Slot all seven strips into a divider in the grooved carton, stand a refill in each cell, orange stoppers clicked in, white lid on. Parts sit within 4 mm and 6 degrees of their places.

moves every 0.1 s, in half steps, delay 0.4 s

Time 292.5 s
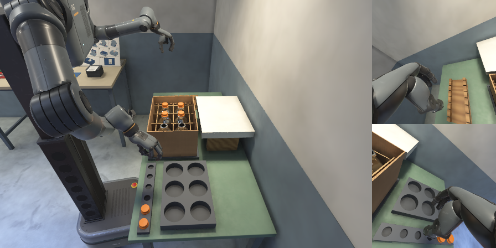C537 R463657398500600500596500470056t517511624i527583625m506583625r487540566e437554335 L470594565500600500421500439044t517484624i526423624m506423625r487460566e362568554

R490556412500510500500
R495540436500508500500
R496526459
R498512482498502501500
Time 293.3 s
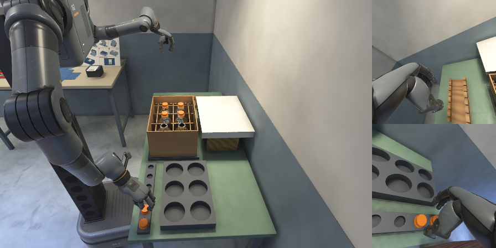C537 R459681359500600500590500456056t517511624i527583625m506583625r487540566e429555331 L470594565500600500421500439044t517484624i526423624m506423625r487460566e362568554

R504516505t500506500i500496500m500495500
R507534513501500497500
R505546513i500495500m500495500e483546523
R504552511t500504500i500495500m500495500e473550524
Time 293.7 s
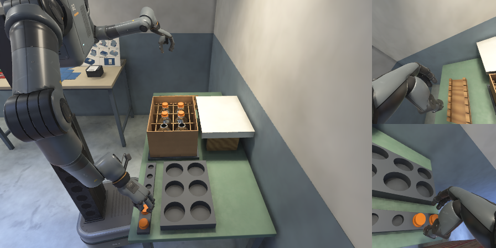C537 R459682359499600500590500456056t517511624i527583625m506583625r487540566e428555331 L470594565500600500421500439044t517484624i526423624m506423625r487460566e362568554

R500546506t500504500i499494500m500495500e474544522
R499534503t500504500i499494500m500495500e483532517
R499518498t500504500i499494500m500495500
Rt500505500i499494500m500495500
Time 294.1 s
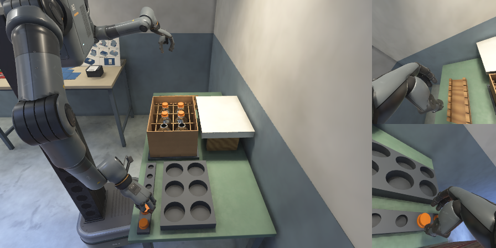C537 R460688361501600500590500456047t517516624i526579625m506578625r487540566e427561335 L470594565500600500421500439044t517484624i526423624m506423625r487460566e362568554

Rt500505500i499493500m500495500
Rt500505500i499493500m500495500
Rt500503499i500497499m500499499
Rt501510498i500496499m500497499r500500499
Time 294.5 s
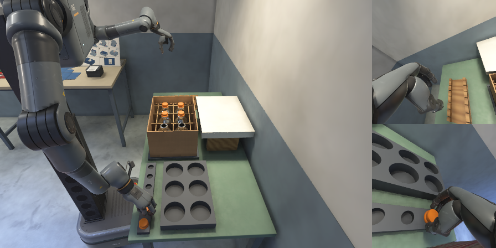C537 R461696362501600500590500456035t517520624i526572625m506572625r487540566e423568338 L470594565500600500421500439044t517484624i526423624m506423625r487460566e362569554

Rt502517496i499493498m500495498r500500497
Rt502519495i499490497m500492497
R500498500r500500497
R500480500t502519495i499489497m500491497r500500497
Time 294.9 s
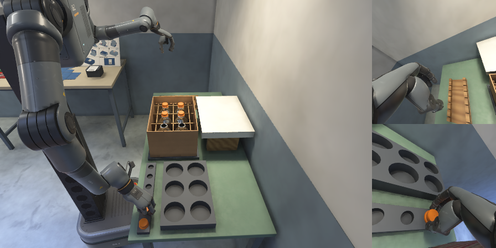C537 R461696362501600500590500456030t516522624i525567626m506568625r487540566e423568338 L470594565500600500421500439044t517484624i526423624m506423625r487460566e362569554

R501456502r500500497
R508430516500498500500r500500497
R514412535500496500500e517442469
R521400554500492500500r500501497e522440473
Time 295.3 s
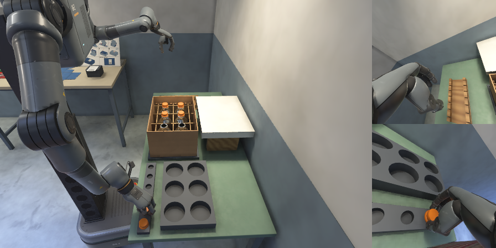C537 R461696362501600500590500456028t517524624i525567625m506569625r487540563e423568338 L470594565500600500421500439044t517484624i526423624m506423625r487460566e362569554

R528394567500490500500e522444478
R530394574500488500500e522452484
R530396579500488500500r500501499e522458490
R532406584500486500500e526474501
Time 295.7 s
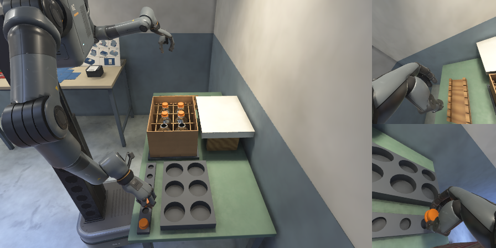C537 R462682365501600500590500457028t516524624i525567625m506568625r487540560e425558332 L470593565500600500421500439044t517484624i526423624m506423625r487460566e362568554

R538418595500486500500e531492510
R542434606500484500500e540512522
R542448614500482500500e544530535
R543468616500482500500e549542549
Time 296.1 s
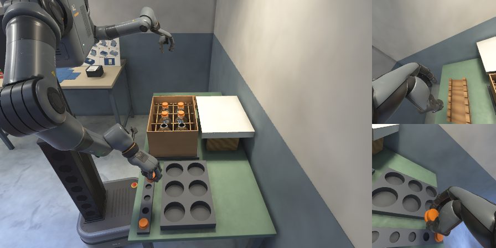C537 R468659380500600500593500464028t516524624i525567625m506568625r487541557e429547328 L470594565500600500421500439044t517484624i526423624m506423625r487460566e362569554

R544482620500482500500e553548562
R547492621502482499500e553550573
R546496624502480499500e551546580
R545498622500480500500e551540586
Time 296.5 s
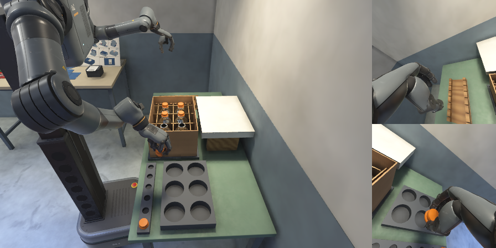C537 R476644402500600500597500476028t516524624i525567625m506569625r487542557e437549333 L470594565500600500421500439044t517484624i526423624m506423625r487460566e362569554

R544498620500482500500e546532588
R541500611502484499500e538522584
R534500596502484499500e531514576
R524500568502488499500e521508554
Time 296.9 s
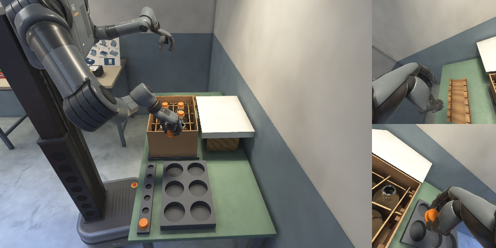C537 R486642429500600500599500490028t516524624i525567625m506569625r487542557e449560348 L470594565500600500421500439044t517484624i526423624m506423625r487460566e362568554

R516498545502492499500
R509498520
hold
hold
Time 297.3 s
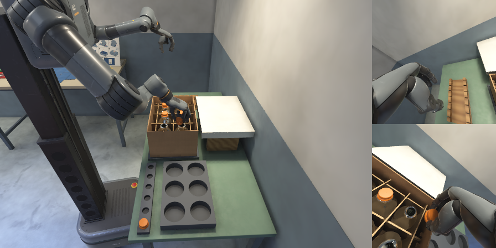C537 R495642453500600500600500503028t516524624i525567625m506569625r487542557e458565366 L470594565500600500421500439044t517484624i526423624m506423625r487460566e362568554

hold
R496520508499500498500
R493538517498500494500
R493544517
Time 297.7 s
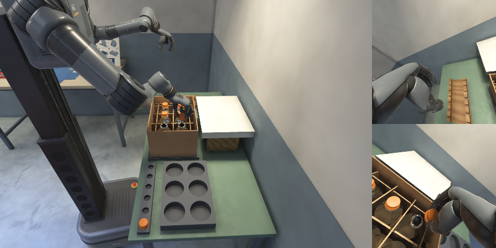C537 R497642459500600500600500506028t516524624i525567625m506569625r487542557e460566371 L470594565500600500421500439044t517484624i526423624m506423625r487460566e362568554

R495542515499500496500
R496538508
R498534501e497508516
R499530498
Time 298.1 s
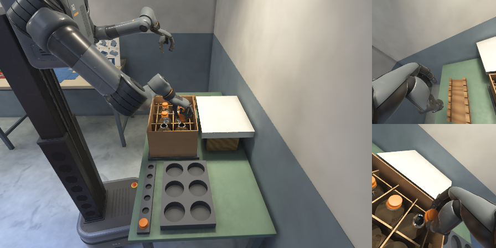C537 R497646461502600500600498506028t516524624i525567625m506569625r487542557e459568374 L470594565500600500421500439044t517484624i526423624m506423625r487460566e362568554

R502526499
R498516501
hold
hold
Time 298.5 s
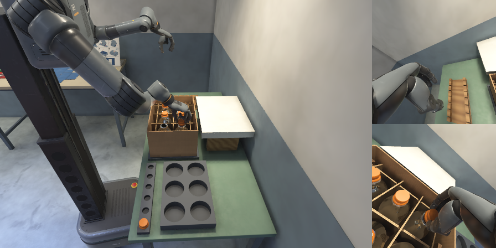C537 R496654463503600499600497506028t516524624i525567625m506569625r487542557e457571379 L470594565500600500421500439044t517484624i526423624m506423625r487460566e362568554

hold
R499498498t503518496m500490497r500501499
R499492498500500500500
R500490500
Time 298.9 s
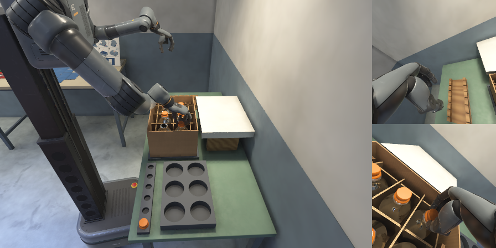C537 R496657463504600499600496506028t516524623i525567625m506569625r487542557e456572380 L470594565500600500421500439044t517484624i526423624m506423625r487460566e362568554

hold
hold
hold
hold
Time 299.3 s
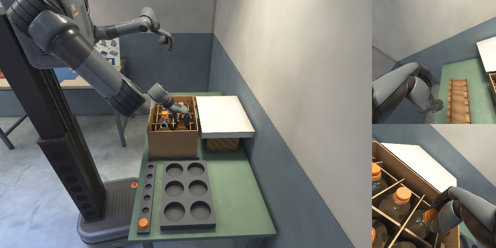C537 R496656463504600499600496506028t517524624i525567625m506568625r486543556e456572379 L470594565500600500421500439044t517484624i526423624m506423625r487460566e362569554

R503500501498500501500
R504502501495500504500
R503504501
R500504500
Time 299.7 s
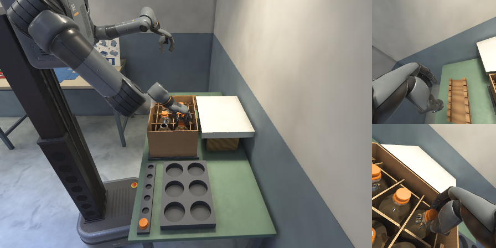C537 R496656463504600499600496506028t517524624i525567625m506568625r486543556e456572379 L470594565500600500421500439044t517484624i526423624m506423625r487460566e362568554

hold
hold
hold
Rt502514497i499492498m500493497
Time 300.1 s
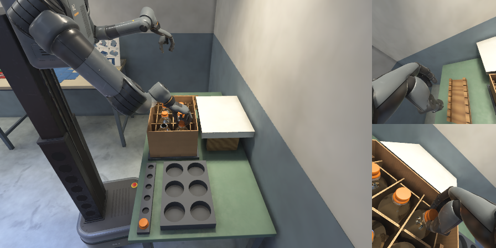C537 R497656463502600497600498506028t517524624i525567625m506568625r486543556e457572381 L470594565500600500421500439044t517484624i526423624m506423625r487460566e362568554

Rt501505499i500497499m500498499
Rt500499500i500501500m500501500
Rt500499500i500501500
Rt500498500i500502500m500502500
Rt500498500i500502500m500503500
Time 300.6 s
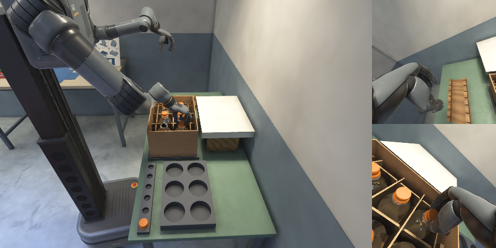C537 R497657463502600497600498506028t517523624i525567625m506568625r486543556e457572381 L470594565500600500421500439044t517484624i526423624m506423625r487460566e362568554

Rt500495500i501507500m500506500r500499502
Rm500506500r500499505
Rt500497500r500499505
Rr500499505
Rt500501500r500499505
Rt500501500r500499505
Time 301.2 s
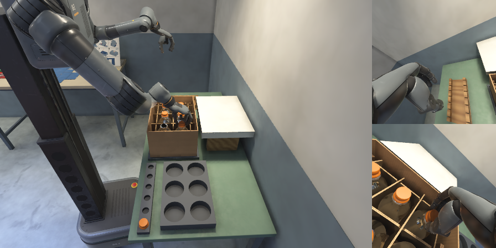C537 R497657463502600497600498506036t517520624i526572625m506572625r486543556e457572381 L470594565500600500421500439044t517484624i526423624m506423625r487460566e362568554

hold
hold
R500478500t500495500i500505500m500504500
R499456496501500502500t500492500i501507500m500507500
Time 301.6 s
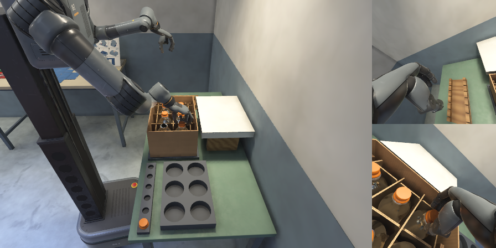C537 R497657463502600497600498506043t517517624i526576625m506577625r487541563e457572381 L470594565500600500421500439044t517484624i526423624m506423625r487460566e362568554

R495444474503504503500e510476456
R485444446505508502500e504470433
R475464411503512503500e488472411
R465488383501514502500e469476401
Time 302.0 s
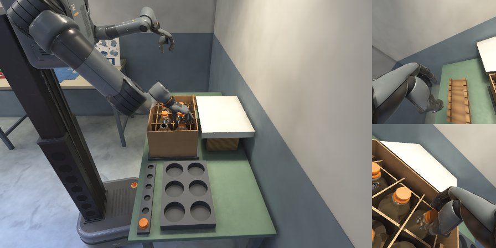C537 R497655463502600497600498506044t517517624i526577625m506578625r487540566e457572380 L470594565500600500421500439044t517484624i526423624m506423625r487460566e362568554

R459500372500516500500e459472400
R459502370500516500500e454464404
R459502372498516501500e451458409
R459502372498516501500e449450416
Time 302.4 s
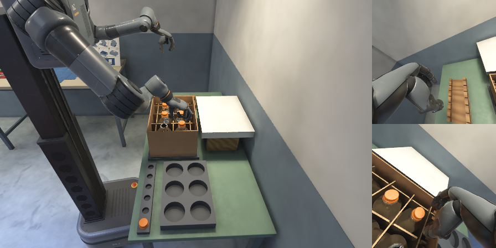C537 R494644452500600500600500501057t517510624i527583625m506583625r487540566e457566366 L470594565500600500421500439044t517484624i526423624m506423625r487460566e362568554

R461502372500516500500e448442423
R461504372500516500500e448436431
R459508372498516501500e450436443
R460516374498516501500
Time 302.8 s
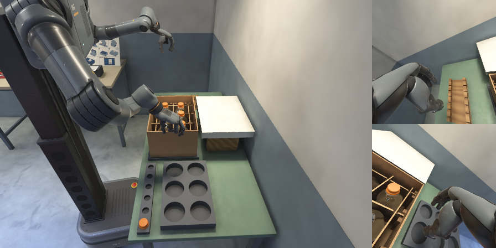C537 R485644424500600500599500489057t517510624i527583625m506583625r487540566e447559345 L470594565500600500421500439044t517484624i526423624m506423625r487460566e362568554

R461528378500516500500
R463540382500516500500
R463554384501514502500
R465566389501514502500e480496492
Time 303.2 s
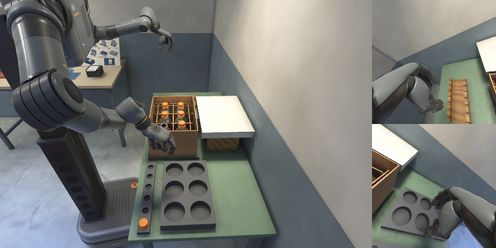C537 R476645396501600500597499477057t517510624i527583625m506583625r487540566e436545330 L470594565500600500421500439044t517484624i526423624m506423625r487460566e362568554

R469580399498514501500
R473588410498512501500
R475590422500510500500
R478582438500508500500
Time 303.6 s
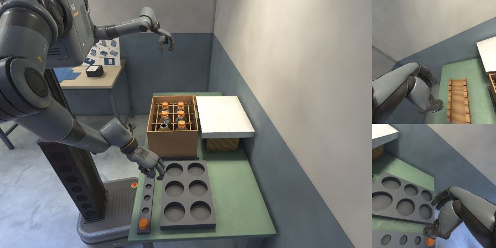C537 R468653371500600500594500466057t517510624i527583625m506583625r487540566e427537324 L470594565500600500421500439044t517484624i526423624m506423625r487460566e362568554

R485562457
R493538473500504500500
R495520487
hold
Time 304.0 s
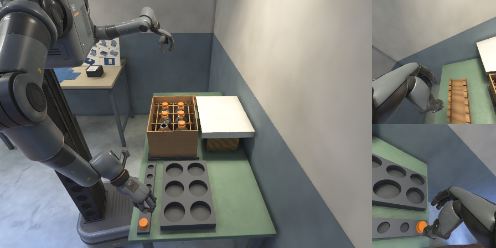C537 R462672350500600500591500458057t517510624i527583625m506583625r487540566e423545325 L470594565500600500421500439044t517484624i526423624m506423625r487460566e362569554

hold
hold
R505514507t500505500i500498500m500497500e492518507
R507532514t500507500i500496500m500495500e484536514
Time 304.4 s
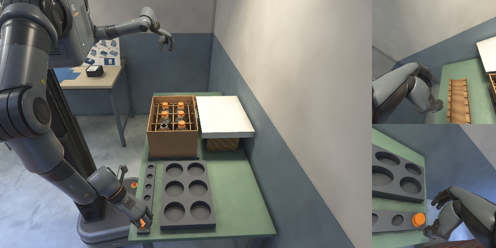C537 R459682344500600500589500455057t517510624i527583625m506583625r487540566e421552327 L470594565500600500421500439044t517484624i526423624m506423625r487460566e362569554

R508546516m500495500e483550523
R508552512498498501500t500504500i500495500m500494500e482554527
R505546507t500504500i500495500m500494500e484546527
R499534503i499494500m500494500e484534520
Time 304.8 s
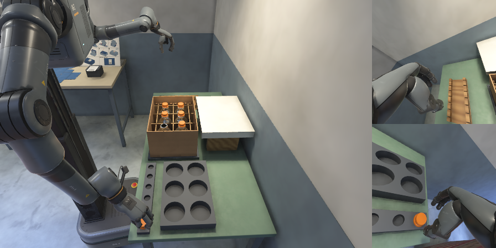C537 R460684345500600500589500455054t517512624i527582625m506582625r487540566e420553328 L470594565500600500421500439044t517484624i526423624m506423625r487460566e362568554

R498518501t500504500i499494500m500494500
Rt500504500i499494500m500494500
Rt500505500i499493500m500494500
Rt500505500i499493500m500494500
